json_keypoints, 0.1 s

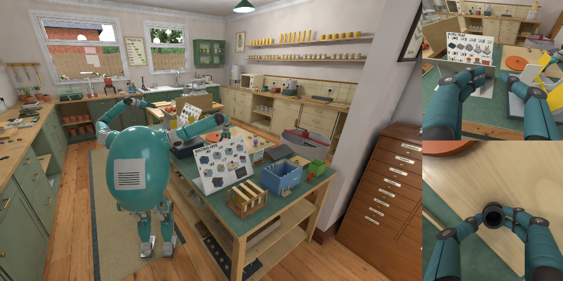R 399 -640 49, 15 -1 -99, -12 -99 0, 29, tips 0 -23 145, 12 24 146, -12 23 146. L 537 -1 389, 57 -74 -36, -79 -61 0, 25, tips 0 21 146, 12 -20 147, -12 -20 147. Base. Camera -1069 -433 792, 90 -4 -43, -5 -100 -1
{"right": {"points": [381.6, -638.3, 167.8, 402.4, -615.6, 49.2, 396.4, -664.6, 49.1], "thumb": [0.0, -23.0, 145.0], "index": [11.5, 23.6, 146.5], "middle": [-11.5, 23.4, 146.4]}, "left": {"points": [468.7, 87.9, 432.5, 519.3, -14.4, 389.3, 554.6, 12.8, 389.2], "thumb": [0.0, 21.5, 145.6], "index": [11.5, -20.3, 146.5], "middle": [-11.5, -20.0, 146.9]}, "base": [0.0, 0.0, 0.000]}

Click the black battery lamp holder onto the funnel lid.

{"right": {"points": [381.6, -638.4, 179.3, 401.5, -623.0, 60.7, 397.3, -657.2, 60.6], "thumb": [0.0, -8.1, 140.2], "index": [11.5, 11.6, 143.5], "middle": [-11.5, 13.1, 143.6]}, "left": {"points": [468.7, 88.0, 432.5, 519.4, -14.3, 389.3, 554.5, 12.8, 389.2], "thumb": [0.0, 21.7, 145.1], "index": [11.5, -20.3, 146.4], "middle": [-11.5, -20.5, 146.8]}, "base": [0.1, 0.0, 0.000]}
